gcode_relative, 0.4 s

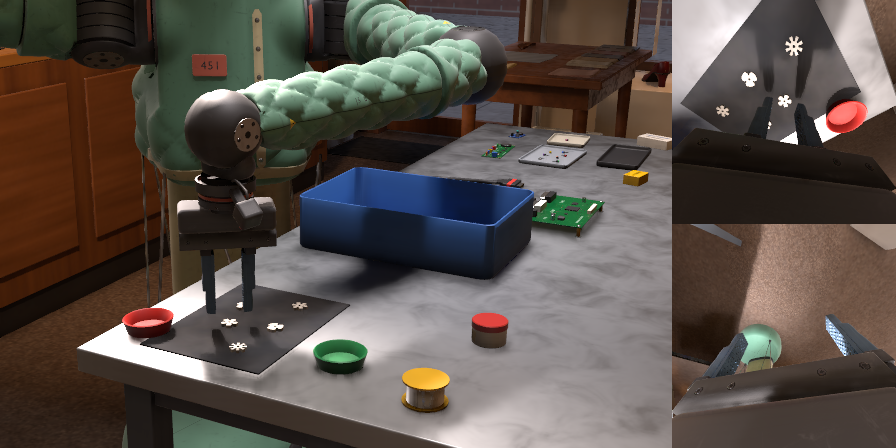R 661 -462 227, 0 0 -100, 0 -100 0, 110. L 942 -61 33, 0 0 -100, 0 -100 0, 32. Camera 2023 -112 475, -94 16 -31, 16 99 1

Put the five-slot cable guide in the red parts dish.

T2 G91 G1 X0.0 Y0.3 Z-14.1 A-0.1 B-0.3 C-0.5 S32.0
